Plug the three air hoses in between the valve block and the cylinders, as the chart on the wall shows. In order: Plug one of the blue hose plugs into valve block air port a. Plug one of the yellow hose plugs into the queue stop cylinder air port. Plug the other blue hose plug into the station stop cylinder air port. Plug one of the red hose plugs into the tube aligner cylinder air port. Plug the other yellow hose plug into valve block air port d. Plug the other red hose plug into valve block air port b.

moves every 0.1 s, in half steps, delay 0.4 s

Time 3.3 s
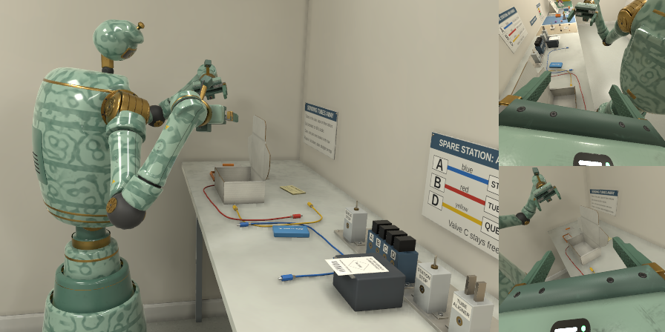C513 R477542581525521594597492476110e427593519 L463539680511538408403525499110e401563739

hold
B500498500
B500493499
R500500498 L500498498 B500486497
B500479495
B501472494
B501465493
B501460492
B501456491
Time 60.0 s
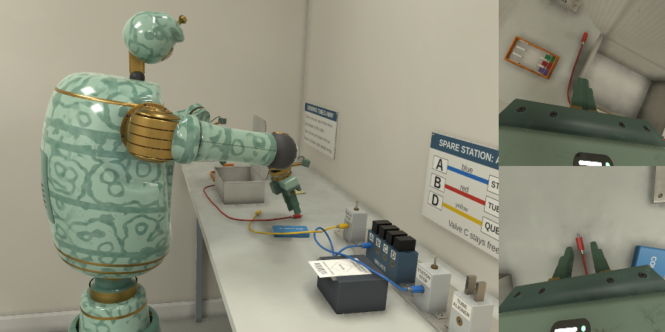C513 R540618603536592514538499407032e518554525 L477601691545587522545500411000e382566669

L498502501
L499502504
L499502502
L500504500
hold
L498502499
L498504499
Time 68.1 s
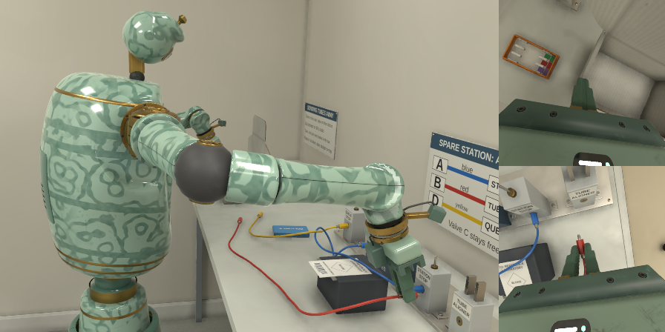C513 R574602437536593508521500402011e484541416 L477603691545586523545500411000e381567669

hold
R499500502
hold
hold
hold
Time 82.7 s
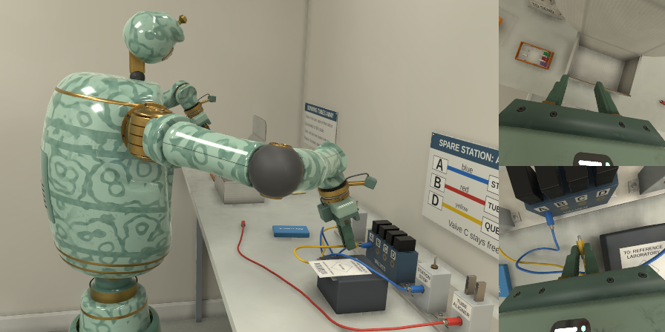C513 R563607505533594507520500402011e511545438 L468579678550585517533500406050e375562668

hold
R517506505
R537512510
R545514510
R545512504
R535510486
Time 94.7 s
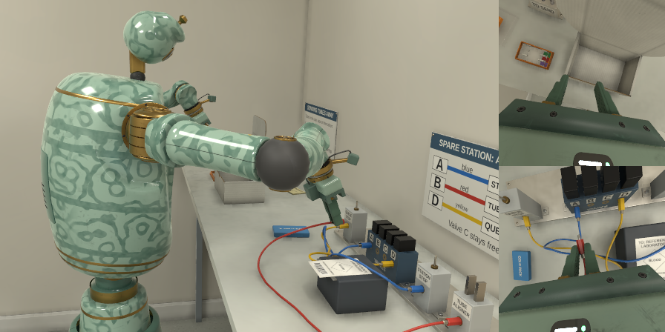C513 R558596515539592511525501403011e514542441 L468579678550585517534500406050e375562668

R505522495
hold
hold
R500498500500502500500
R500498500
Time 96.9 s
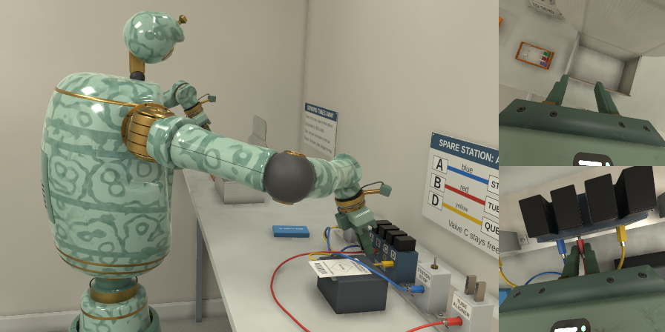C513 R576612513539592508520500402011e518550448 L468579678550585517534500406050e375562668

R526498505
R529498506
R533500507
R533500507
hold
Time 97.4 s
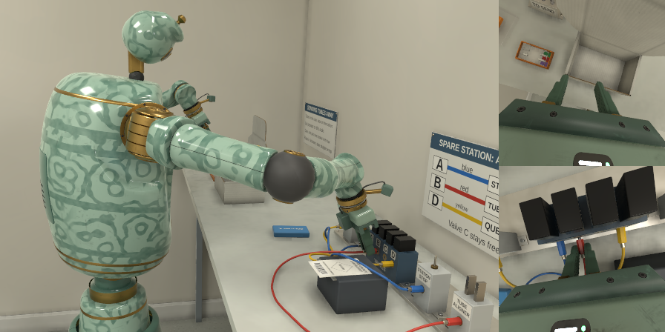C513 R577612513537592508520500402011e519550449 L468579678550585517534500406050e375562668

hold
R510500501e498494493
R496500499
R494498498
hold
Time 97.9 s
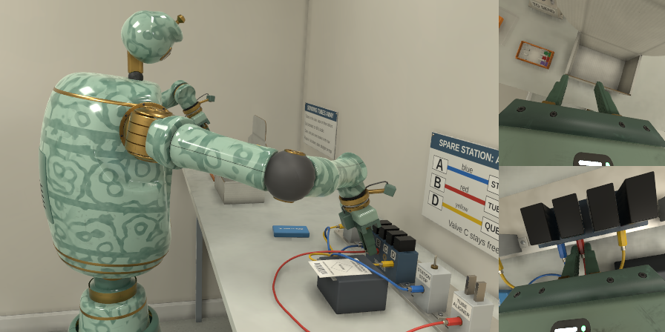C513 R578612513537593508520500402011e519550450 L467579678550585518534500406050e375562668

R496498501
hold
R498498499
hold
hold
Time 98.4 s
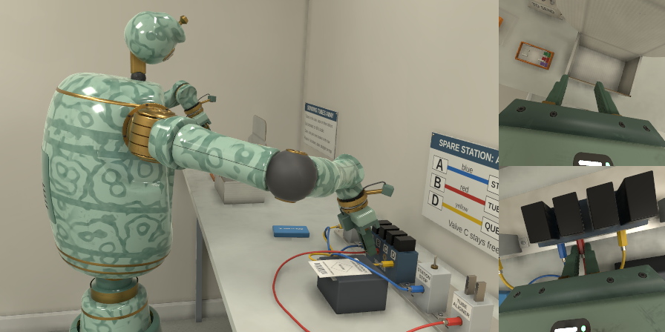C513 R578612513540591509521500402011e519549448 L468579678549585518534500406050e375562668

hold
R498498499
hold
hold
hold
R498498499500500500513
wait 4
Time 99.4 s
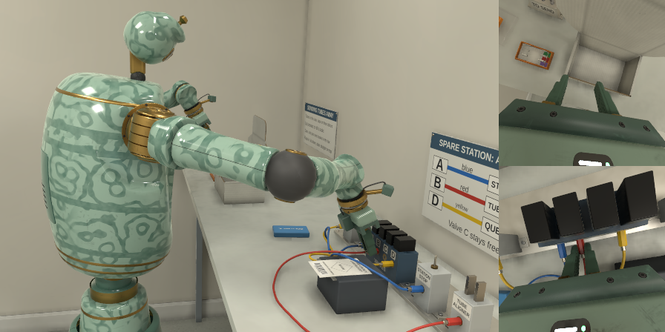C513 R578612513540591509521500402011e519549448 L468579678549585517534500406050e375562668

R494486498
R485462496500500500509
R473442493
R462430488500500500512
R452424485
R447426482500500500510
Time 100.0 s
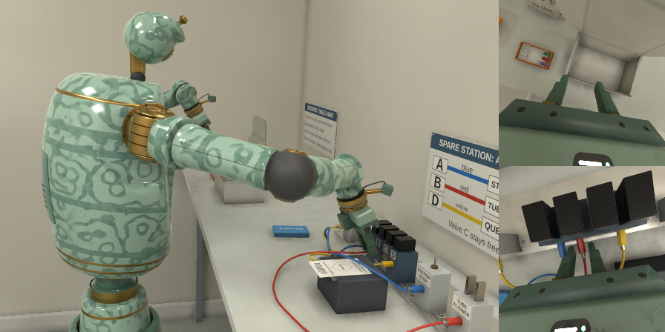C513 R577611513540591509521500402024e518549448 L468579678549585517534500406050e375562668

R442432478
R441436474500500500507
R445442473
R450450476500500500503
R460460481
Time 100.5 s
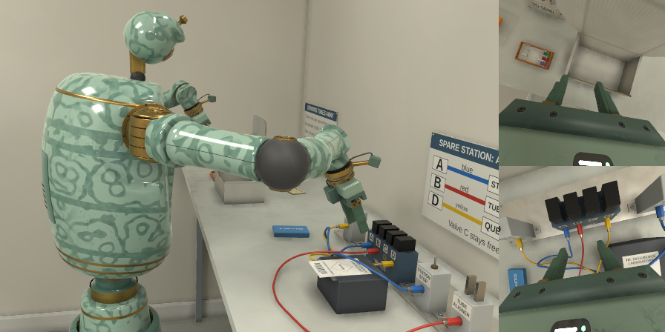C513 R567593510540591509521500402055e514542440 L468579678550585517534500406050e375562668

R471470486498500499500
R482482491
hold
hold
hold
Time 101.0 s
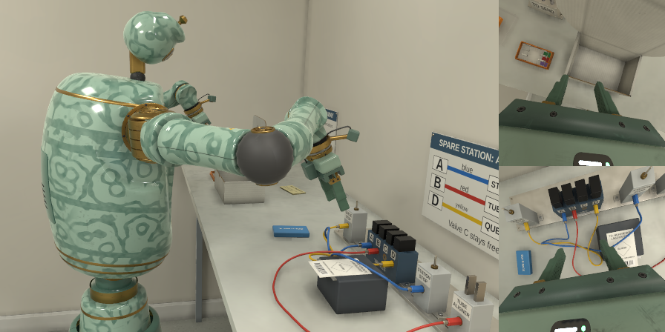C513 R552578504541591509521501402065e506537431 L468579678550585517534500406050e375562668

hold
hold
hold
hold
hold
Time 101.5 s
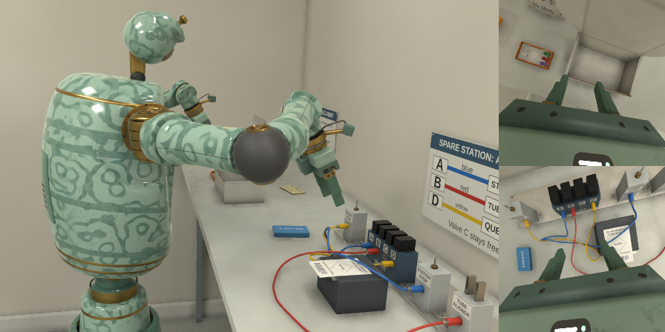C513 R550576503541591509521500402065e505537430 L468579678550585517534500406050e375562668

hold
hold
hold
hold
hold
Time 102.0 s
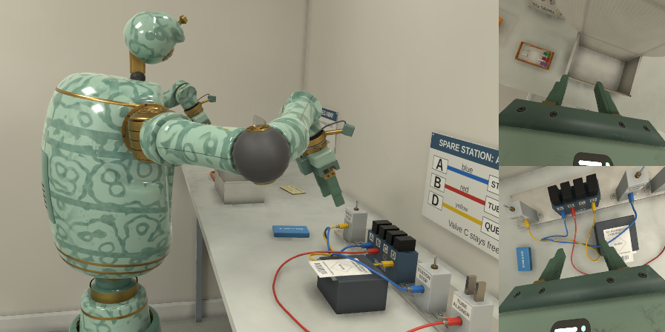C513 R550576503541591509521500402065e505537430 L468579678550585517534500406050e375562668

hold
hold
hold
hold
hold
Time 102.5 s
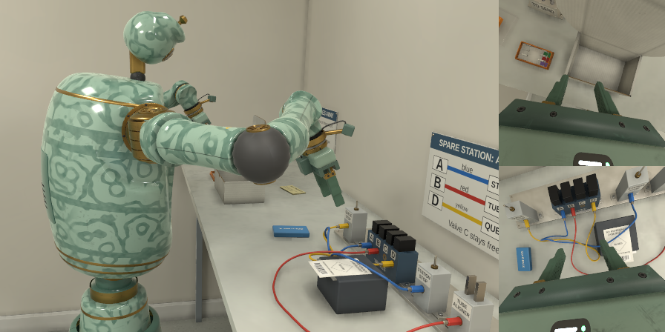C513 R550576503541591509521500402065e505537430 L468579678550585517534500406050e375562668

done
